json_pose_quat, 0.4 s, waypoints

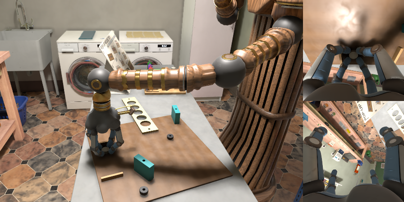R 773 -204 614, 57 3 -82, -1 100 3, 195, tips 0 -110 179, 109 0 179, 0 109 179, -109 0 179. L 874 337 24, 0 0 -100, -79 61 0, 31, tips 0 25 177, 26 0 177, 0 -26 178, -26 0 177. Base. Camera 897 1077 611, -23 -85 -46, -97 25 3
{"right": {"position": [0.773, -0.204, 0.614], "rotation": [0.300, 0.001, 0.954, 0.016], "gripper": 0.195, "thumb": [0.000, -0.110, 0.179], "index": [0.109, 0.000, 0.179], "middle": [0.000, 0.109, 0.179], "ring": [-0.109, 0.000, 0.179]}, "left": {"position": [0.874, 0.337, 0.024], "rotation": [0.001, -0.442, 0.897, -0.001], "gripper": 0.031, "thumb": [0.000, 0.025, 0.177], "index": [0.026, 0.000, 0.177], "middle": [0.000, -0.026, 0.178], "ring": [-0.026, 0.000, 0.177]}, "base": [0.000, 0.000, 0.000]}

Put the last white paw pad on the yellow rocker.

{"left": {"position": [0.874, 0.337, 0.023], "gripper": 0.027, "thumb": [0.000, 0.023, 0.179], "index": [0.025, 0.000, 0.179], "middle": [0.000, -0.024, 0.179], "ring": [-0.024, 0.000, 0.179]}}
